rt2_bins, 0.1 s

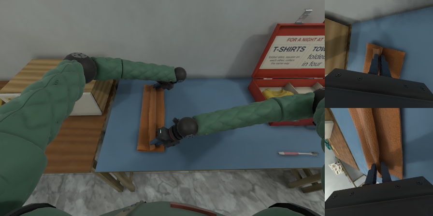R 453 39 28, 0 71 -71, 0 -71 -71, 14. L 867 43 29, 25 69 -68, 0 -70 -71, 6. Base. Head 0 50. Camera 142 -3 682, 64 0 -77, 0 -100 0

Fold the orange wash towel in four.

0 128 129 129 128 128 128 203 128 129 129 128 127 128 220 128 128 128 128 128
